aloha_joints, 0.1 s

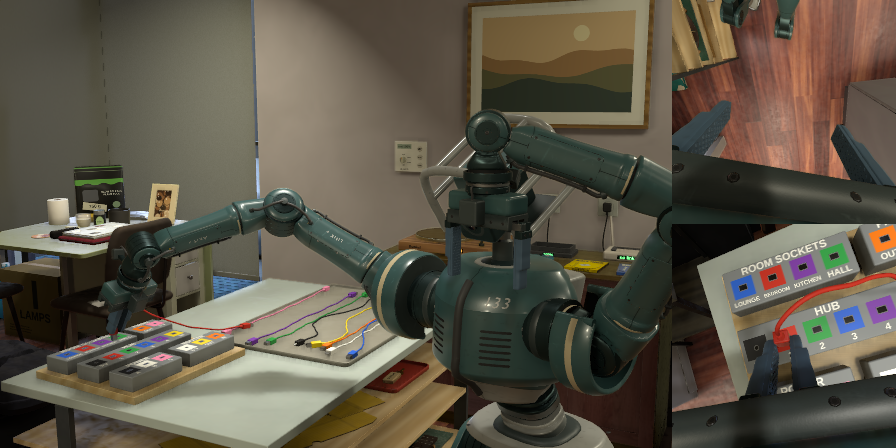R joints -36 132 1 62 -69 63 70, 479 -677 123, 9 -50 -86, -98 -19 1, 14. L joints 163 37 -115 95 -33 109 -125, 305 178 353, 0 0 -100, 0 100 0, 110. Torso joints 307. Base. Camera 1238 909 633, -65 -74 -17, -75 66 -1
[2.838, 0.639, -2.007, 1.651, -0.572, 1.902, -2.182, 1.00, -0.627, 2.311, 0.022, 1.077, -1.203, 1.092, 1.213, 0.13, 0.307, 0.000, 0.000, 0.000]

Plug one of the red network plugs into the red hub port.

[2.838, 0.639, -2.007, 1.652, -0.571, 1.902, -2.182, 1.00, -0.639, 2.309, -0.015, 1.147, -1.293, 0.957, 1.256, 0.00, 0.307, 0.000, 0.000, 0.000]
